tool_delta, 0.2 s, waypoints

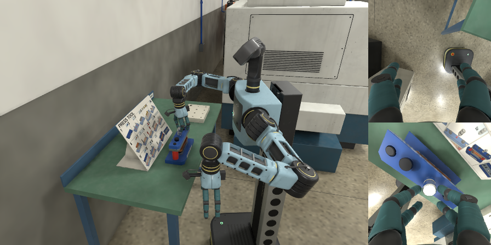R -28 710 1275, 8 100 4, -43 0 90, 29, tips 18 -23 131, 19 22 131, -19 22 131, -19 -23 131. L 72 657 656, 0 100 0, -1 0 100, 112, tips 19 66 131, 19 -66 131, -19 -66 131, -19 66 131. Base. Camera 1738, -1 47 88, 100 3 0

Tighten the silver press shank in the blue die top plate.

R504511500493500425499t500500500i500500500m500500500r500500500 L500500500 B500500500
